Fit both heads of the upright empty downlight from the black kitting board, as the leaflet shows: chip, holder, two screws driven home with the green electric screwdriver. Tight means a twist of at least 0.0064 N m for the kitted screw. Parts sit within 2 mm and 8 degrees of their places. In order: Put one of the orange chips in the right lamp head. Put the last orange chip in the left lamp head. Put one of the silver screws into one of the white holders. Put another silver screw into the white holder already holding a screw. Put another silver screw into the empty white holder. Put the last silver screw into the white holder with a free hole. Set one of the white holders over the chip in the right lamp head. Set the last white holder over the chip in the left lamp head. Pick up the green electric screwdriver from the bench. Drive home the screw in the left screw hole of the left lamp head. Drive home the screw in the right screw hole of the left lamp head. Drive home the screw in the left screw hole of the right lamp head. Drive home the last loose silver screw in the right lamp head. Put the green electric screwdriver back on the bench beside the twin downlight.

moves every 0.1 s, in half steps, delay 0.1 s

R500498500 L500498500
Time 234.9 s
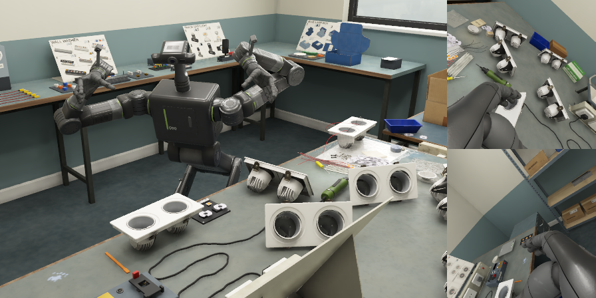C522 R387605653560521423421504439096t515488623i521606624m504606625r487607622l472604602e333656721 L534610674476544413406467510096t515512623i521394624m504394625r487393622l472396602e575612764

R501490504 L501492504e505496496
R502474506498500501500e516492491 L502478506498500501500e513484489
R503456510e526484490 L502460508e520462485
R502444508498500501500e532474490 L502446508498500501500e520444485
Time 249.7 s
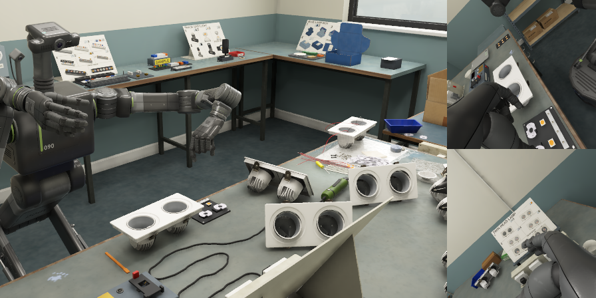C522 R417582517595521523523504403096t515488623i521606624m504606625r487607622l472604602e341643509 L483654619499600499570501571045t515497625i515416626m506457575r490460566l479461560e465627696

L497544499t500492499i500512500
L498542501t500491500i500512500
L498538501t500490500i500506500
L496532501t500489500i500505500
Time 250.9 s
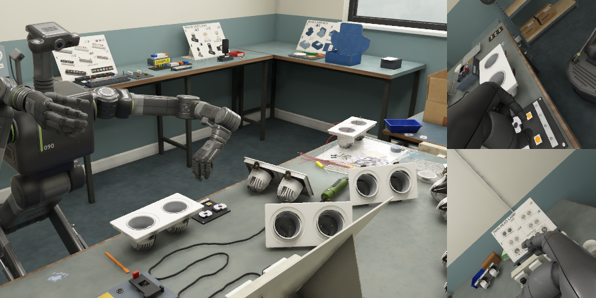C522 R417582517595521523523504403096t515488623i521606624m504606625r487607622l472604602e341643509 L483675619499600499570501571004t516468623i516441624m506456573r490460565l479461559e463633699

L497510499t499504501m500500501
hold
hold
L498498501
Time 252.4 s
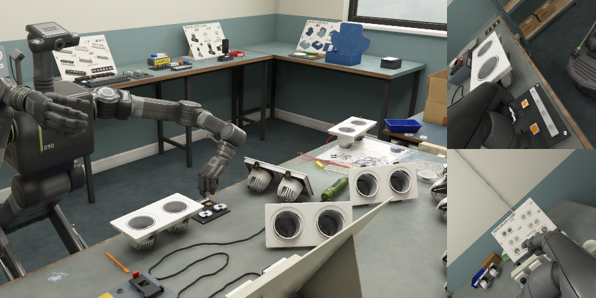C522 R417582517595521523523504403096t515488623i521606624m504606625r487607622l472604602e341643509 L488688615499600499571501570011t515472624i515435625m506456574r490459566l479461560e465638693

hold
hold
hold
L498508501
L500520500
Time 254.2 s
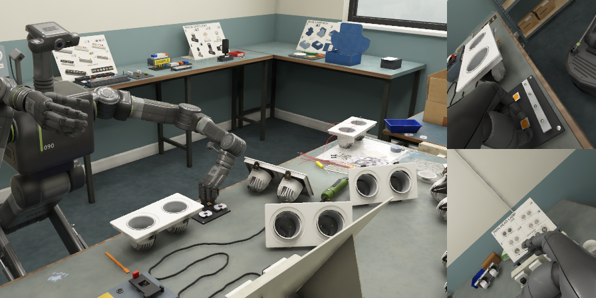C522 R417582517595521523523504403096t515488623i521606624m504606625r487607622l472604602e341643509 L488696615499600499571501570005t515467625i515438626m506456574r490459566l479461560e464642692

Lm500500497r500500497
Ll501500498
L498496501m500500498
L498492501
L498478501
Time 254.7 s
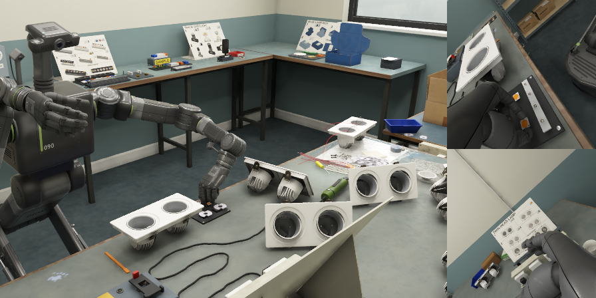C522 R417582517595521523523504403096t515488623i521606624m504606625r487607622l472604602e341643509 L488697615499600499571501570005t515467624i515438625m506456571r491460563l479461557e464642692

L497456499
L497430499e507472502
L497408499e509464501
L492400494
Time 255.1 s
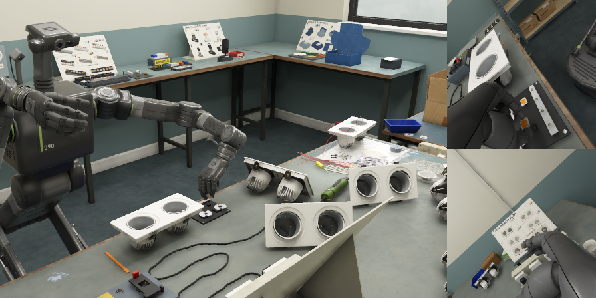C522 R417582517595521523523504403096t515488623i521606624m504606625r487607622l472604602e341643509 L488687615499600499571501570005t515467624i515438625m506456571r491460563l479461557e465639692

L481406481
L466426458
L450450436
L439468419500498500500
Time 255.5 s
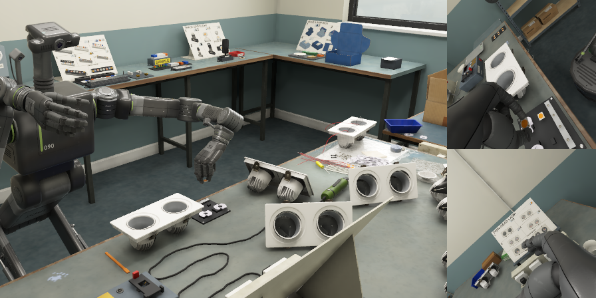C522 R417581517595521523523504403096t515488623i521606624m504606625r487607622l472604602e341643509 L483670608499600499571501570005t515467624i515438625m506456571r491460563l479461557e467634689

L432476411e513498448
L427478408500498500500e512496439
L427478408500498500500e510496434
L427480410e509500428
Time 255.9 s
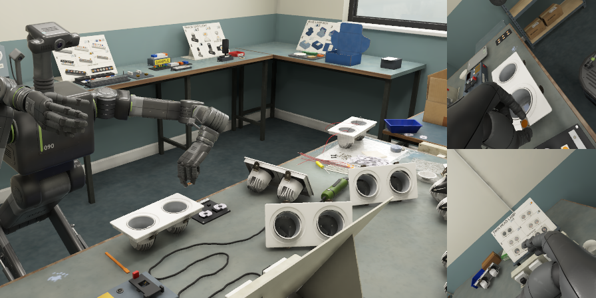C522 R417582517595521523523504403096t515488623i521606624m504606625r487607622l472604602e341643509 L471667592499600500570501571005t515467624i515438625m506456571r491460563l479461557e469633681

L430482411500498500500e505498425
L429480409e504496419
L431478409498498501500e499494418
L429480409498496501500
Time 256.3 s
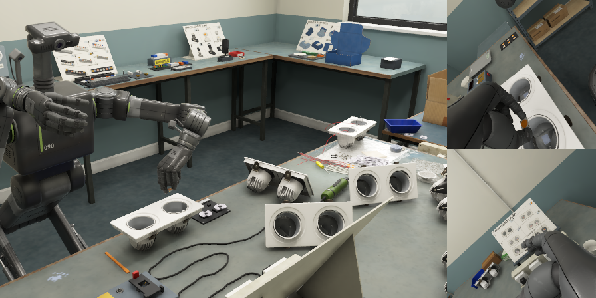C522 R417582517595521523522504403096t515488623i521606624m504606625r487607622l472604602e342643509 L456663572499600500569501572005t515467624i515438625m506456571r491460563l479461557e470632662

L427480410
L434482418
L443490428
L458498448
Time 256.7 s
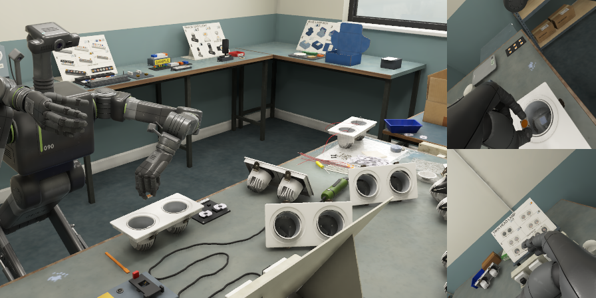C522 R417582517595521523523504403096t515488623i521606624m504606625r487607622l472604602e342643509 L445660558499600500568501573005t515467624i515438625m506456571r491460563l479461557e468631649

L476504472
L491506492
L498504501
hold
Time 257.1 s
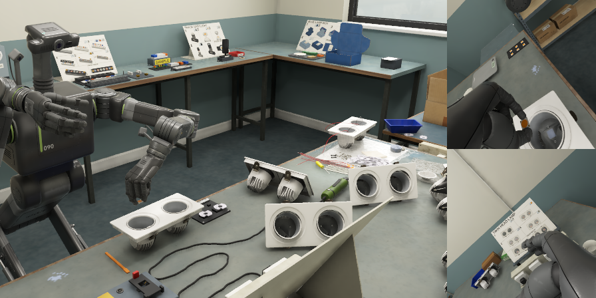C522 R417582517595521523523504403096t515488623i521606624m504606625r487607622l472604602e342643509 L440661552499600500568501573005t515467624i515438625m506456571r491460563l479461557e466631642

hold
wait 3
L501498504
hold
hold
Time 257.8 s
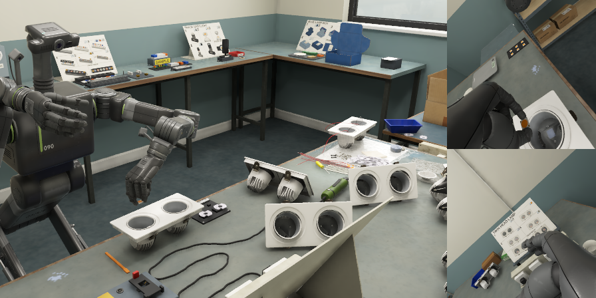C522 R417582517595521523523504403096t515488623i521606624m504606625r487607622l472604602e342643509 L440661552499600499568501573005t515467624i515438625m506456571r491460563l479461557e466632642

hold
L499512503
L499528503e499508504
L497546503
L497552503
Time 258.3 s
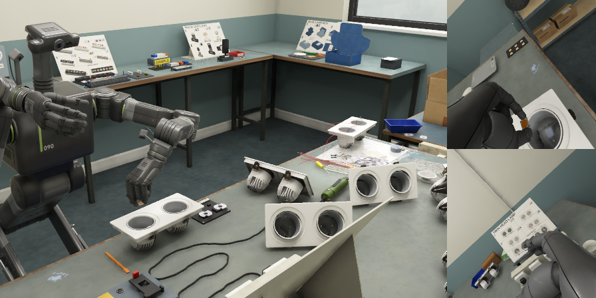C522 R417582517595521523523504403096t515488623i521606624m504606625r487607622l472604602e341643509 L440664552499600500568501573005t515467624i515438625m506456571r491460563l479461557e466633643

L497558503
L499556503
L499552503
L499548503
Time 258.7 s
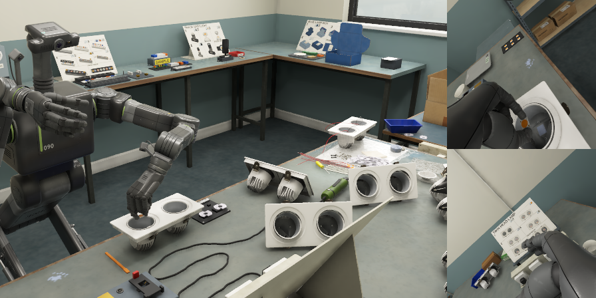C522 R417582517595521523523504403096t515488623i521606624m504606625r487607622l472604602e341643509 L440676552499600499568501573005t515467624i515438625m506456571r491460563l479461557e465639644

L499536503
L498528501499502498500
L499520503
L499516503
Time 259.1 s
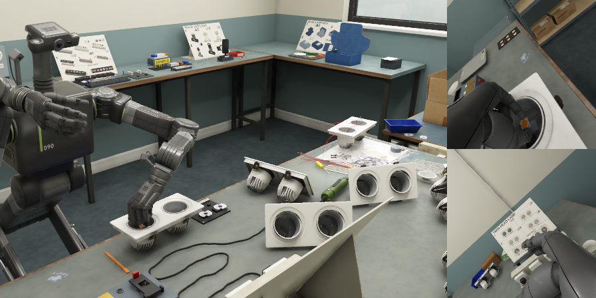C522 R417582517595521523523504403096t515488623i521606624m504606625r487607622l472604602e341643509 L440684552500600499569501573005t515467624i515438625m506456571r491460563l479461557e464643645

L499508503
hold
hold
hold
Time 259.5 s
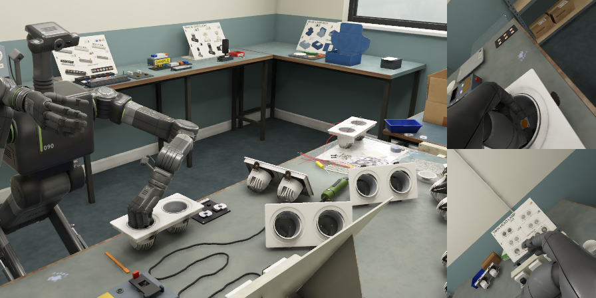C522 R417582517595521523523504403096t515488623i521606624m504606625r487607622l472604602e341643509 L440685552500600499569501573005t515467624i515438625m506456571r491460563l479461557e464643645

hold
Lr500500499
Lt500499500i500501500r500500499
Lt500501500i500499500r500500501
Lt500502500i500498500r500500501
Lt500502500i500498500
hold
Lt500503500m500500501r500500501l500500501
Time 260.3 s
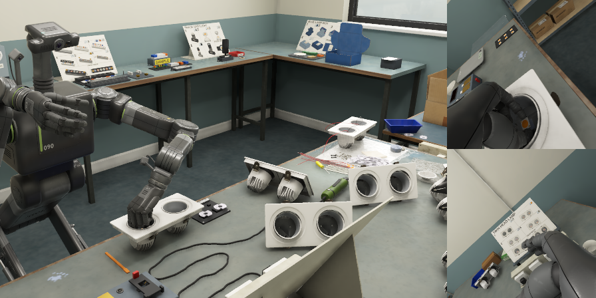C522 R417582517595521523523504403096t515488623i521606624m504606625r487607622l472604602e341643509 L440685552500600499569501573008t515469624i515436625m506456571r491460563l479461557e464643645

L501494502m500500502r500500502l500500502
L501490502
L501480502
L499468503t501502500
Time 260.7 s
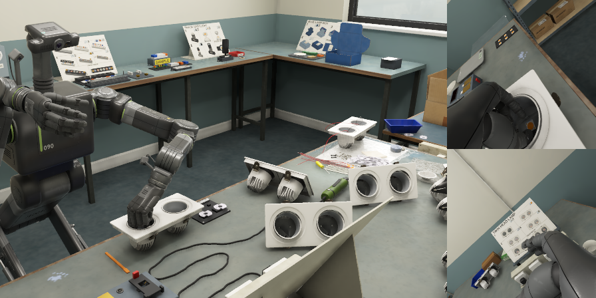C522 R417582517595521523523504403096t515488623i521606624m504606625r487607622l472604602e341643509 L440685552500600499569501573009t515470624i515435625m506456572r491460565l479461558e464643645

L499450503e507472496
L499434503m500500501e509464495
L499420503l500500501e508458493
L499412503m500500501e506458492
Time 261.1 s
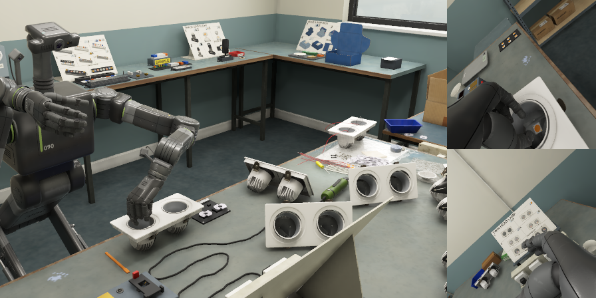C522 R417582517595521523523504403096t515488623i521606624m504606625r487607622l472604602e341643509 L440676552500600499569501573011t515472624i515435625m506456573r491460565l479461559e465638644

L499426503r499500501
L499446503
L499474503m500500501
hold
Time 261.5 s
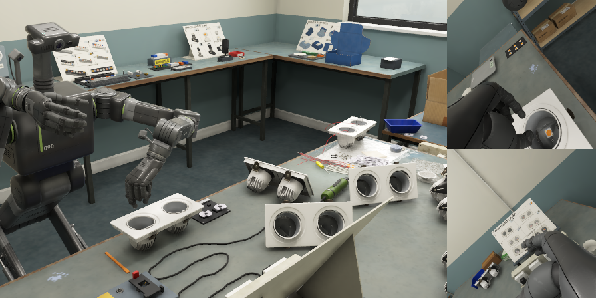C522 R417582517595521523523504403096t515488623i521606624m504606625r487607622l472604602e342643509 L440662553500600499569501573011t515472624i515435625m506456574r490460566l479461560e466631643

hold
L506500513i500499500
L517502526
L535506550
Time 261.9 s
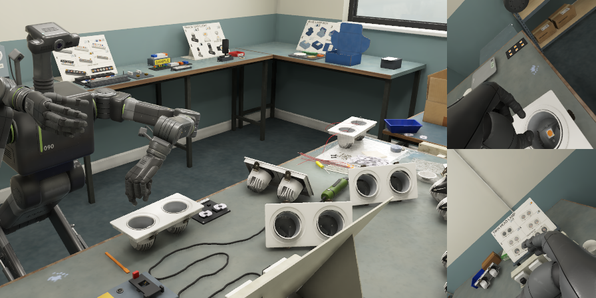C522 R417582517595521523523504403096t515488623i521606624m504606625r487607622l472604602e342643509 L440661553500600499569501572011t515472624i515435625m507456574r490460566l479461560e466631643

L549510568
L558512584501502502500
L562514589e510506585
L563514593500502500500e506502586
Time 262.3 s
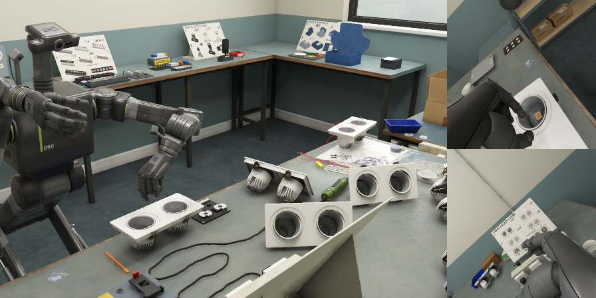C522 R417582517595521523523504403096t515488623i521606624m504606625r487607622l472604602e342643509 L449663565500600499569501572012t515472624i516434625m506456574r490460566l479461560e469633655

L563516593e501502584
L565514593500502500500e498504578
L565514591e494502573
L565514591502502499500e493500569
